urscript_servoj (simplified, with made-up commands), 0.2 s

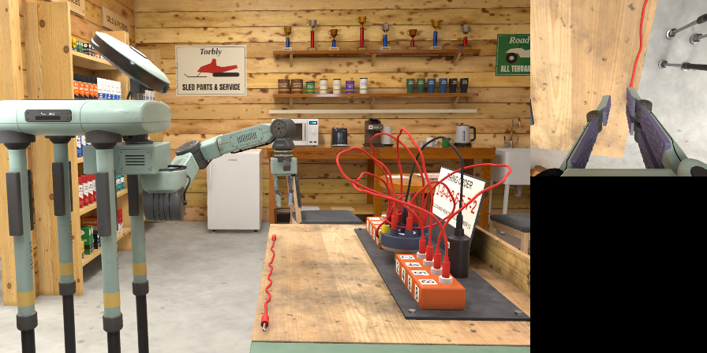R joints -92 106 68 110 67 103 58, 580 227 143, 1 -1 -100, -99 -13 -1, 24. Torso joints 558. Base. Camera 563 -1468 432, -3 99 -12, 100 3 0
servoj([-1.5996, 1.8425, 1.1833, 1.9252, 1.1665, 1.8044, 1.0127])
rq_move(205)
set_torso([0.558])
set_base([0.000, 0.000, 0.0000])

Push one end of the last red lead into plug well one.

servoj([-1.6724, 1.8524, 1.2440, 2.0931, 1.3476, 1.7973, 1.0894])
